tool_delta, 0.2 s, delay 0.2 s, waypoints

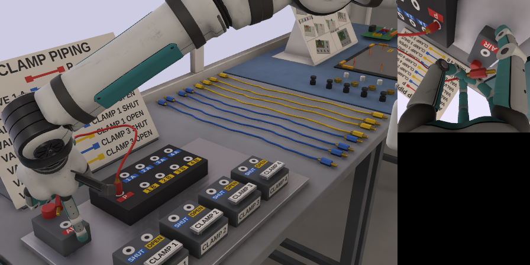R -252 449 674, -16 79 59, -96 0 -27, 0, tips 0 -6 133, 89 -29 145, 5 7 133, -7 7 134, -88 -28 145. Base. Camera 558, 0 45 89, 100 1 0

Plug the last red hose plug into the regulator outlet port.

R496500495500500500499t500505496i500500500m497496496r505495495l499500500 B500500500
